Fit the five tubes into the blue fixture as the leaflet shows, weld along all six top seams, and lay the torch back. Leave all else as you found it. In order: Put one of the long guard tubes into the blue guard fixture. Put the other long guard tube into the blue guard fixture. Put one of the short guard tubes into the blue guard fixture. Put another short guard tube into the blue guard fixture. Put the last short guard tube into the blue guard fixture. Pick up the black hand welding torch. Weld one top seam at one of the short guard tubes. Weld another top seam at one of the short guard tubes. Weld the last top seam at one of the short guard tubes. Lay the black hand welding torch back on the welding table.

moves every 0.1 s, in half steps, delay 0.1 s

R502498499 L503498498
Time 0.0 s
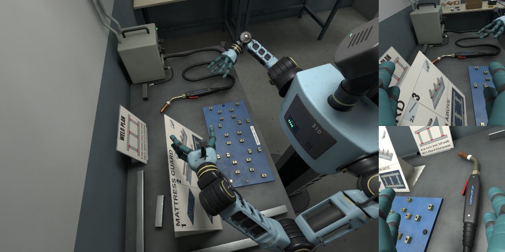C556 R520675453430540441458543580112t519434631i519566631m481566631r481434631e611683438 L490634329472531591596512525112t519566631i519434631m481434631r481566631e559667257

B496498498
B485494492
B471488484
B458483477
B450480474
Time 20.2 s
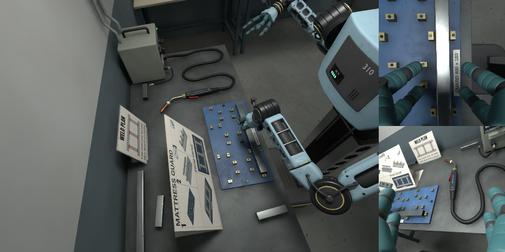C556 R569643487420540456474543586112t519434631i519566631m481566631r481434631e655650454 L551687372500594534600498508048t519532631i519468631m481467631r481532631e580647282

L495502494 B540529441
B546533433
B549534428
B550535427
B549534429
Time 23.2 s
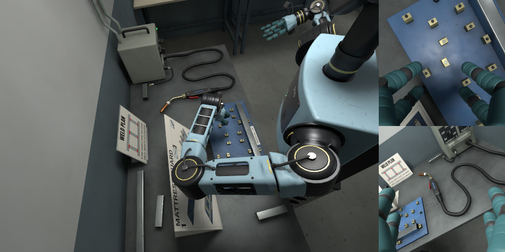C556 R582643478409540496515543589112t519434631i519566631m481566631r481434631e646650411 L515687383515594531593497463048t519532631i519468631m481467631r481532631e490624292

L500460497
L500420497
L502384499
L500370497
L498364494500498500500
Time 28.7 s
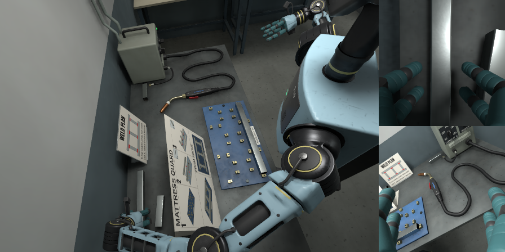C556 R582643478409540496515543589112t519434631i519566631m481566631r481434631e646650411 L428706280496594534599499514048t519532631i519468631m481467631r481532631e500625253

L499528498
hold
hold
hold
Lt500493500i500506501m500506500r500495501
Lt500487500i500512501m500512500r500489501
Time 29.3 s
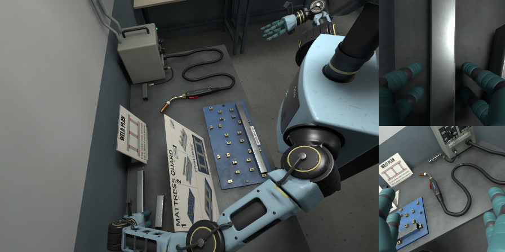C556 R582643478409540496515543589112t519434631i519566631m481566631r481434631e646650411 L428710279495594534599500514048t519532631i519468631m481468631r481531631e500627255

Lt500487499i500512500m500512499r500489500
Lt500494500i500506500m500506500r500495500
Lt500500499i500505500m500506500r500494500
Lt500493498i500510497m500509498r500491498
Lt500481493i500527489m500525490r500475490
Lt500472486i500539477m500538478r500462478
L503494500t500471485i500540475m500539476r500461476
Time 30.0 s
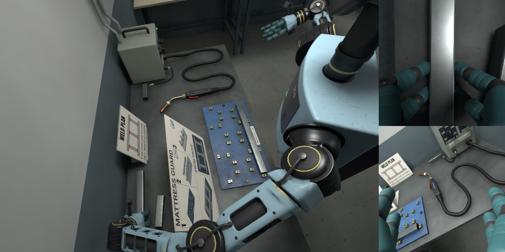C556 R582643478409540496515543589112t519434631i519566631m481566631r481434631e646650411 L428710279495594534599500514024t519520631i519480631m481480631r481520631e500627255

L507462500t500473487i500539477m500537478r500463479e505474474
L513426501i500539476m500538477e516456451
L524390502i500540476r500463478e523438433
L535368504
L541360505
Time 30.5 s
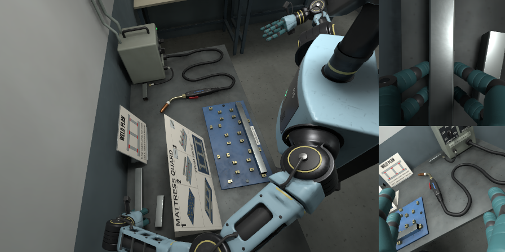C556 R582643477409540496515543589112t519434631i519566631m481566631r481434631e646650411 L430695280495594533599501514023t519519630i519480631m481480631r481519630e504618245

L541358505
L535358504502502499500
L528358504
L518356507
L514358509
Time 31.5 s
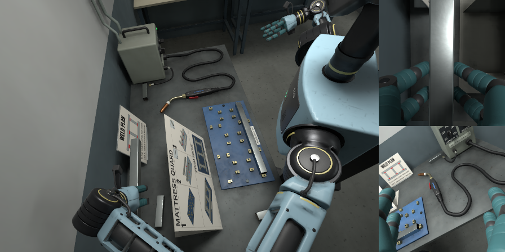C556 R582643478409540496515543589112t519434631i519566631m481566631r481434631e646650411 L446642290495594534599501514023t519519630i519480631m481480631r481519630e514603233

L593448596
L597462598502500499500
L599472598
L600478600e484494512
L599484601e476494518
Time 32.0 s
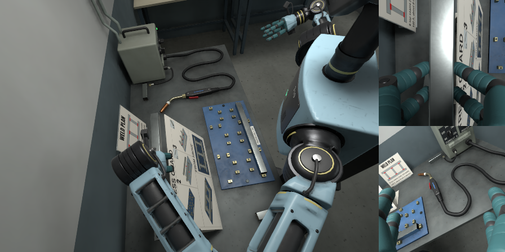C556 R582643478409540496515543589112t519434631i519566631m481566631r481434631e646650411 L463635309494594533599501514023t519519630i519480631m481480631r481519630e514602233

Re500496500 L599490601e467494526
L599494601e460500537
L602498602e451502548
L600502600e445502560
L599506601e441500568
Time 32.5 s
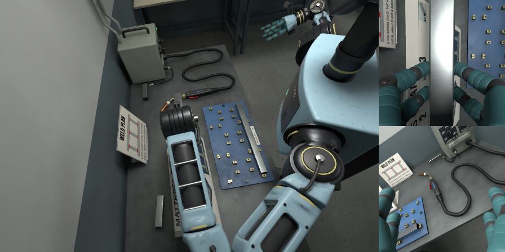C556 R582643478409540496515543589112t519434631i519566631m481566631r481434631e646650411 L486634333494594533599501514023t519519630i519480631m481480631r481519630e504602242

L598512600e437498583
L598522600
L597532595
L593546593
L587560585
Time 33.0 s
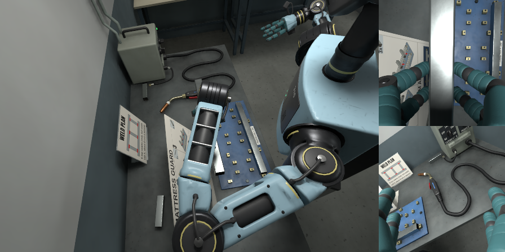C556 R582643478409540496515543589112t519434631i519566631m481566631r481434631e646650411 L504640352495594533599501514023t519519630i519480631m481480631r481519630e493602258

L572582571
L556600556
L535616534
L518626514
L508632501t500475488i500540475r500464479
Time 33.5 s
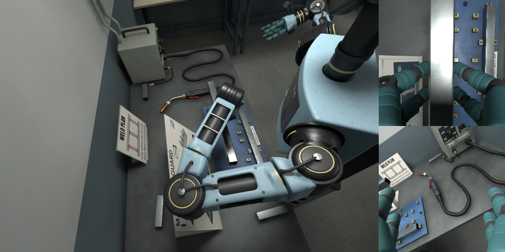C556 R582643478409540496515543589112t519434631i519566631m481566631r481434631e646650411 L516660365495594533599500514023t519519630i519480631m481480631r481519630e488611277

L505634496e515558497
L504634495e516556498
L504628495
L504608495t500474488m500539476
L504584495
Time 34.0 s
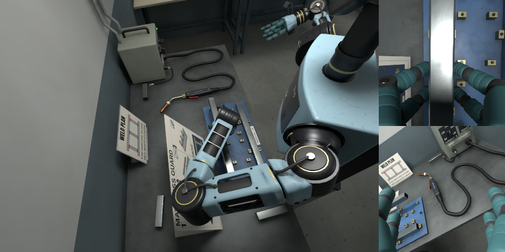C556 R582643478409540496515543589112t519434631i519566631m481566631r481434631e646650411 L517689366495594534599500514023t519519630i519480631m481480631r481519630e491624277

L502558496
L502538496
L502520496
hold
hold
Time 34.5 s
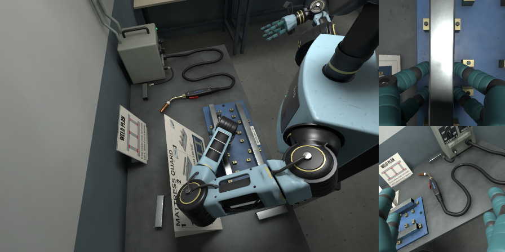C556 R582643478409540496515543589112t519434631i519566631m481566631r481434631e646650411 L517701365495594534599500514023t519519630i519480631m481480631r481519630e493630278

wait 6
L500502497500498500500
L502508499
L502512499
L502514499
L503516498
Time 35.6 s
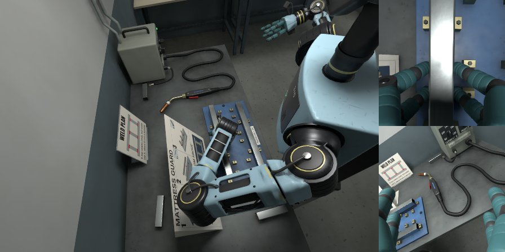C556 R582643478409540496515543589112t519434631i519566631m481566631r481434631e646650411 L517702366495594534599500515023t519519630i519480631m481480631r481519630e493631278

L502516496t500475489m500538476
L502516496
L502514496
L502508499
L502502499
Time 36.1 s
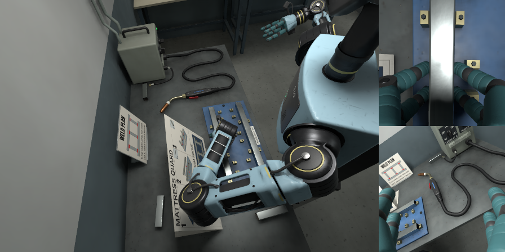C556 R582643478409540496515543589112t519434631i519566631m481566631r481434631e646650411 L517707365495594534599500515023t519519630i519480631m481480631r481519630e494633278

hold
hold
L502502499t500480492i500532483m500531484r500471486
L502500499t500493498i500512496m500511496r500490497
Lt500501500i500499500m500499500r500501500
Lt500503500i500497500m500497500r500503500
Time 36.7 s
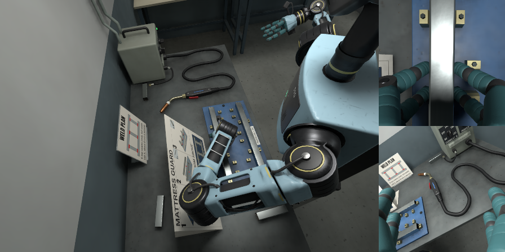C556 R582643478409540496515543589112t519434631i519566631m481566631r481434631e646650411 L517707366495594534599501515025t519520631i519479631m481479631r481520631e494633278

Lt500505500i500495500m500496500r500505500
Lt500511500i500489500m500489500r500512500
Lm500488500r500515500
Li500494500m500488500r500516501
Lt500502500r500517501
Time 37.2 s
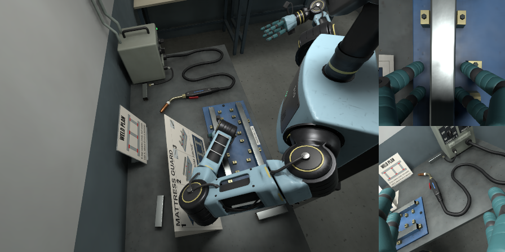C556 R582643478409540496515543589112t519434631i519566631m481566631r481434631e646650411 L517707366495594534599500515046t519531631i519469631m481469631r481524630e494633278

Lm500499500r500518501
Lm500503500r500519501
L508498497r500520501
L508494497r500521501
L509470498r500522501
L509440498r500523500
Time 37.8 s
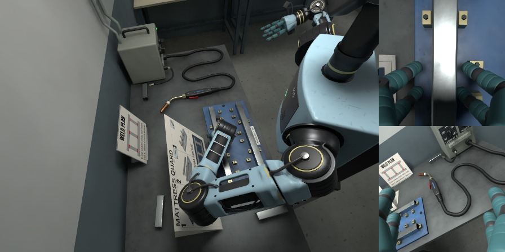C556 R582643478409540496515543589112t519434631i519566631m481566631r481434631e646650411 L516706366495594534599500515048t519532631i519468631m481467631r481527630e494632278

L508406497r500521500
L503380498r500503500
L499366498r500489501
L499360498r500486500
L499358498r500489500e480430507
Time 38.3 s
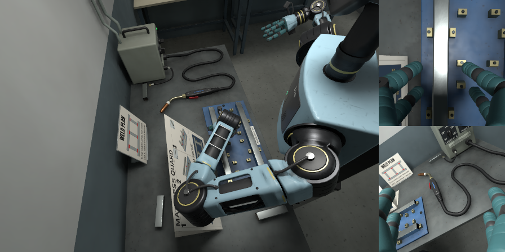C556 R582643478408540496515543589112t519434631i519566631m481566631r481434631e646650411 L517684366495594534599500515048t519532631i519468631m481467631r481540631e490622277

L500358497e481426504
L494360492497502500500
L487362482
L470372465494504499500
L453386445494504499500
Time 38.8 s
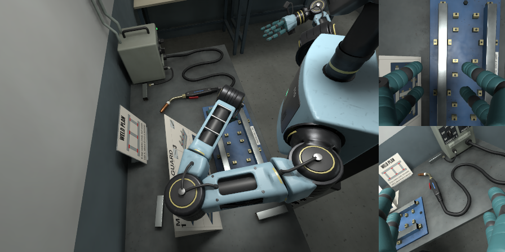C556 R582643478408540496515543589112t519434631i519566631m481566631r481434631e646650411 L516657365495594534599500514048t519532631i519468631m481467631r481533631e488610277

L434408427494504499500
L422426414494504499500
L413446405493504500500
L408458401
L404472399493502500500
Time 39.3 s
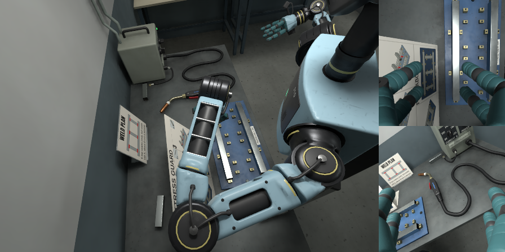C556 R582643478408540496515543589112t519434631i519566631m481566631r481434631e646650411 L502638350496595530599500511048t519532631i519468631m481467631r481532631e492602260

L402480396493502500500
L402488396493504500500
L402492393494504499500
L403498395494504499500
L403502395493502500500
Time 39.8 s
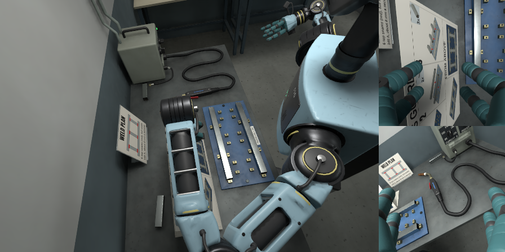C556 R582643478408540496515543589112t519434631i519566631m481566631r481434631e646650411 L481634329498596527600500509048t519532631i519468631m481467631r481532631e503602244

L403510395493502500500
L403514395493502500500
L404522397494504502500
L406532398494504502500e506500491
L409546403493502500500e502504499
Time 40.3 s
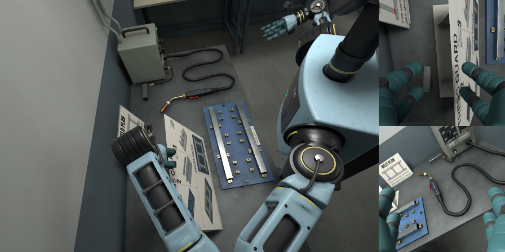C556 R582643478409540496515543589112t519434631i519566631m481566631r481434631e646650411 L458636305499597523600499505048t519532631i519468631m481467631r481532631e508603238

L414560407491502502500e497506502
L426582420
L440602435492504503500
L462620456
L480632473494502502500
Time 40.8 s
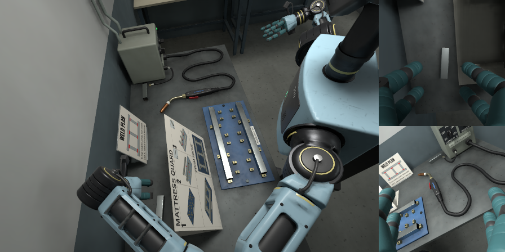C556 R582643478409540496515543589112t519434631i519566631m481566631r481434631e646650411 L442653289500598519600499503048t519532631i519468631m481467631r481532631e507606239

L492638486
L498638494
L503630498
L503614498
L503576498
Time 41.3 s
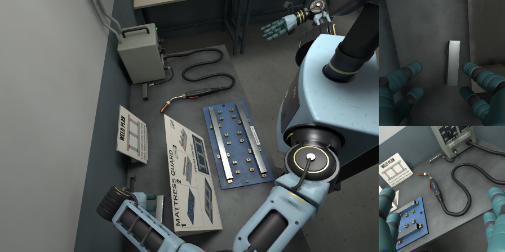C556 R582643478409540496515543589112t519434631i519566631m481566631r481434631e646650411 L440679286501598517600499503048t519532631i519468631m481467631r481532631e506612241

hold
L503512498
hold
L502500499
hold
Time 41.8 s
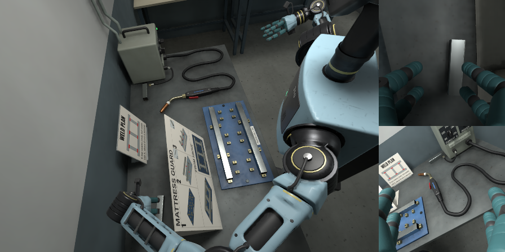C556 R582643478409540496515543589112t519434631i519566631m481566631r481434631e646650411 L440688286500598517600500503048t519532631i519468631m481467631r481532631e506614242

Le494486502
hold
Le494474502
Le491468504
Le489462505
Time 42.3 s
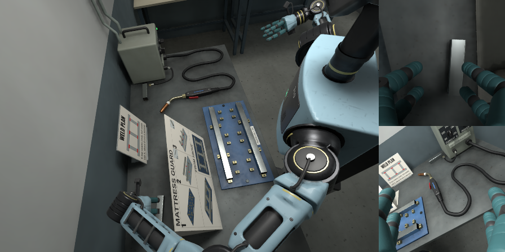C556 R582643478409540496515543589112t519434631i519566631m481566631r481434631e646650411 L440689286500598517600500503048t519532631i519468631m481467631r481532631e504611242

Le488464507
Le489466508
hold
hold
hold
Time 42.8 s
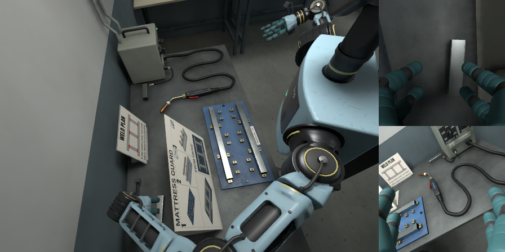C556 R582643478409540496515543589112t519434631i519566631m481566631r481434631e646650411 L440688286500598517600500503048t519532631i519468631m481467631r481532631e503605244

hold
L514526499500502500500
L529552499500504500500
L538570497500506500500e502514499
L538570497e500514500
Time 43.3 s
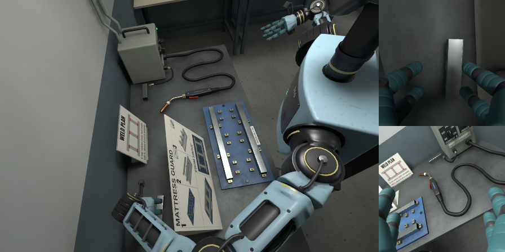C556 R582643478409540496515543589112t519434631i519566631m481566631r481434631e646650411 L442694286500599517600500501048t519532631i519468631m481467631r481532631e503606244

L532562499e498512504
L522552499
L513542501
L507536500
L504522499
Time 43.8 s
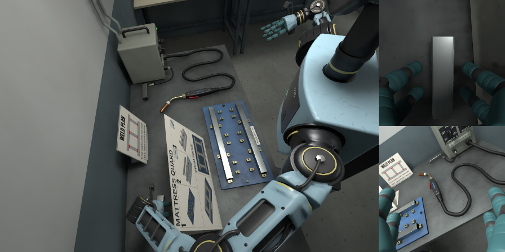C556 R582643478409540496515543589112t519434631i519566631m481566631r481434631e646650411 L447706286500598517600500500048t519532631i519468631m481467631r481532631e502609245

L502510499
hold
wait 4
L501498502
hold
hold
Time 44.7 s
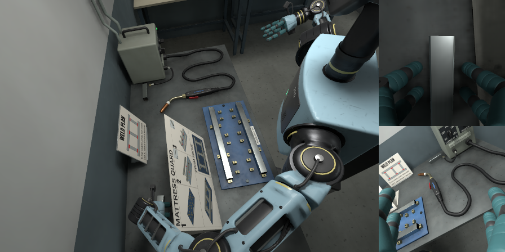C556 R582643478409540496515543589112t519434631i519566631m481566631r481434631e646650411 L448708286500598517600500500048t519532631i519468631m481467631r481532631e502610245

hold
Lt500494500i500506500m500506500r500494500
L502500499t500488500i500512500m500512500r500488500
Lt500488500i500512500m500512500r500488500
Lt500499500i500503499m500502500r500497500
Lt500495498i500510497m500509497r500491497
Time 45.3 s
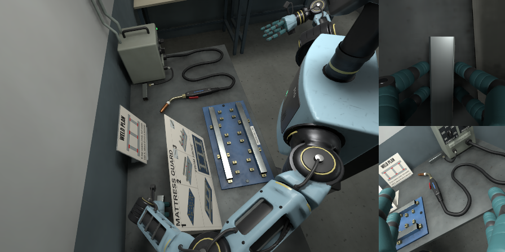C556 R582643478409540496515543589112t519434631i519566631m481566631r481434631e646650411 L448708286500598517600500500028t519522631i519478631m481477631r481522631e502610246

Lt500489496i500518493m500517494r500483494
L500494500t500485495i500523491m500522491r500478491
L494464499m500520493
L486430501
L470400500
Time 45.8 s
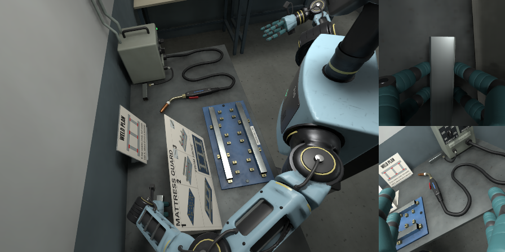C556 R582643478409540496515543589112t519434631i519566631m481566631r481434631e646650411 L447706286500598517600500500024t519520630i519480630m481480630r481520630e502609245

L454384499
L444376499m500520492
L442374498
L446374500
L454372501e487460519
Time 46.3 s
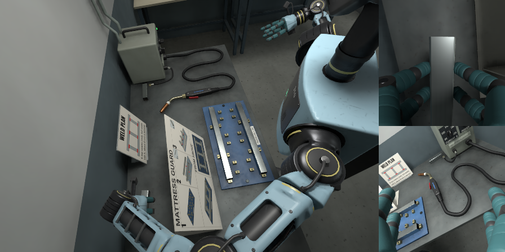C556 R582643478409540496515543589112t519434631i519566631m481566631r481434631e646650411 L437681286500598517600500500024t519520630i519480630m481480630r481520630e502603244

L474368502500506500500
L496364505500512500500
L525370517500522500500
L548380532502532499500
L568398549502536499500
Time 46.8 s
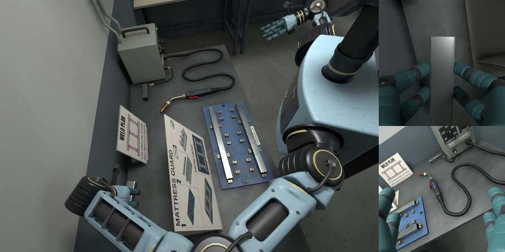C556 R582643478409540496515543589112t519434631i519566631m481566631r481434631e646650411 L434654288501598518600500492024t519520630i519480630m481480630r481520630e502596245

L583416563500538497500
L595434572500536497500
L602448579502536496500
L605460582502536496500e506486495
L609470584502536496500e500484503
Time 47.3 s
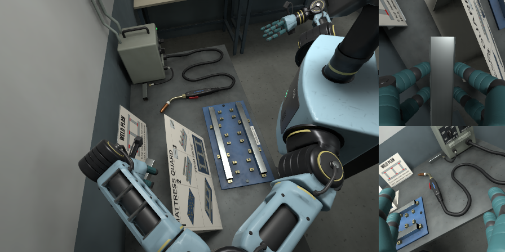C556 R582643478409540496515543589112t519434631i519566631m481566631r481434631e646650411 L455637304507598517593500463024t519520630i519480630m481480630r481520630e506592242

L609478584502536496500e496482508
L610484586502536496500
L610488586502536496500
L610492586503536498500
L610496586503536498500
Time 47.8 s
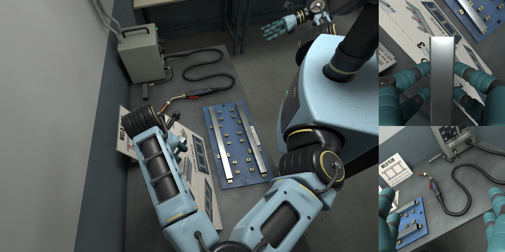C556 R582643478409540496515543589112t519434631i519566631m481566631r481434631e646650411 L475634320512598515582499442024t519520630i519480630m481480630r481520630e504589244

L610500586504536495500e471476546
L610502586504536495500e469472555
L611506587502534496500
L611510587503536498500
L610514586503536498500
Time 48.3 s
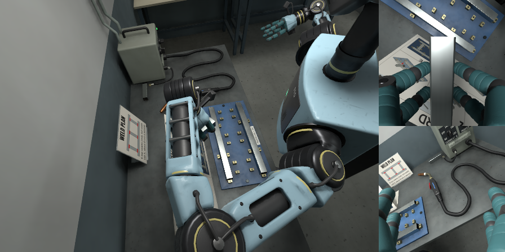C556 R582643478409540496515543589112t519434631i519566631m481566631r481434631e646650411 L498634339517598512564498423024t519520630i519480630m481480630r481520630e498584254

L609520584505536496500e468480595
L607526582505536496500e472484604
L606538581505536496500e476490612
L604548578502536496500e479502620
L598566570502536496500e483516619
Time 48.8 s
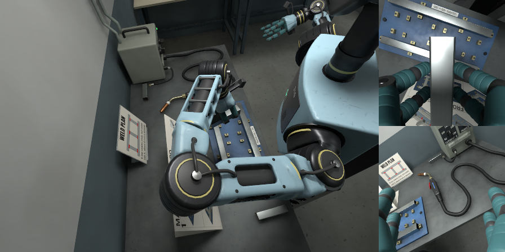C556 R582643478409540496515543589112t519434631i519566631m481566631r481434631e646650411 L521640357521597508541499409024t519520630i519480630m481480630r481520630e491579275

L587582561505536496500e490530611
L569602544505536496500e493544595
L550616528505532496500e495556578
L529628513503522498500e494562556
L515632504e496564542
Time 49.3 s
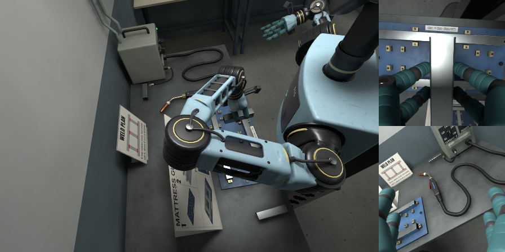C556 R582643478409540496515543589112t519434631i519566631m481566631r481434631e646650411 L536660368524597503517499401024t519520630i519480630m481480630r481520630e489586299

L506634498e499566536
L505630496503502500500e501564532
L505612496
L504590495
L502564496
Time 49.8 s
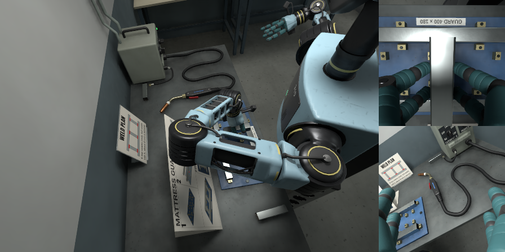C556 R582643478409540496515543589112t519434631i519566631m481566631r481434631e646649410 L537687368525597503513499401024t519520630i519480630m481480630r481520630e489599307

L502544496
L500524497
hold
hold
hold
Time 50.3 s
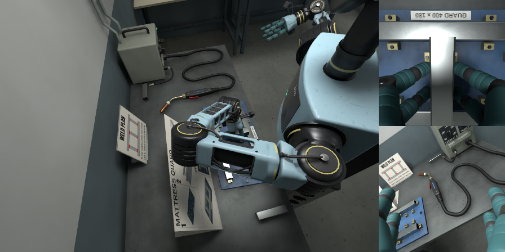C556 R582643478409540496515543589112t519434631i519566631m481566631r481434631e646649410 L537695368525597503513500401024t519520630i519480630m481480630r481520630e489605308

hold
hold
L502498496
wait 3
L502504499500498500500
L503508500
L503512500
L502512499
